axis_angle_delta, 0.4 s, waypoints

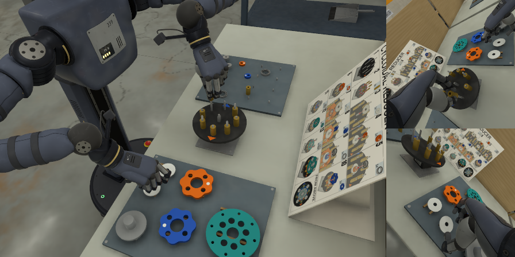R 449 -286 32, 0 0 -100, 90 43 0, 32, tips 15 15 108, 16 79 109, 6 43 75, -10 40 66, -22 39 60. L 480 2 132, 5 3 -100, -82 57 -2, 6, tips 15 -35 124, 23 -56 125, 6 -57 125, -10 -43 56, -22 -42 51. Base. Camera 830 -571 707, -41 55 -73, 85 51 -9

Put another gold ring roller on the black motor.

right position: 0.0 0.0 0.0; gripper: 3.2; thumb: 0.0 0.0 0.0; index: 0.0 0.0 0.0; middle: 0.0 0.0 0.0; ring: 0.0 0.0 0.0; little: 0.0 0.0 0.0
left position: 0.0 0.0 -1.1; rotation: -0.98 0.05 0.21 0.1; gripper: 0.0; thumb: 0.1 -1.3 -0.4; index: -0.1 0.8 -0.3; middle: -0.1 0.7 -0.4; ring: 0.0 -0.1 -0.1; little: 0.0 0.0 0.0
base: 0.0 0.0 0.0
